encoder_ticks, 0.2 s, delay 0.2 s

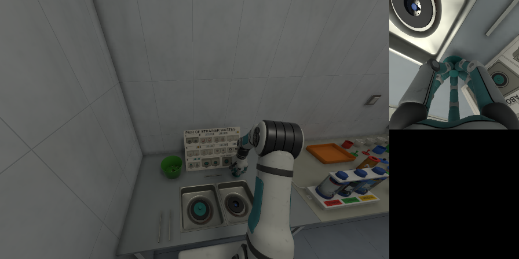R joints 20 33 104 0 42 1, 558 -185 901, 0 -1 -100, 94 -35 0, 16, tips 0 -16 146, 15 -5 146, 9 13 147, -10 13 147, -15 -6 147. Torso joints 684. Base. Camera 30 175 1649, 81 -10 -57, -13 -99 0
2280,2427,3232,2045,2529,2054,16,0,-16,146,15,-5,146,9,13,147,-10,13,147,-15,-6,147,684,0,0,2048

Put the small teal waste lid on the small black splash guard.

2280,2418,3230,2045,2541,2054,2,0,-9,142,3,-2,140,1,2,140,-3,3,140,-3,-1,140,684,0,0,2048
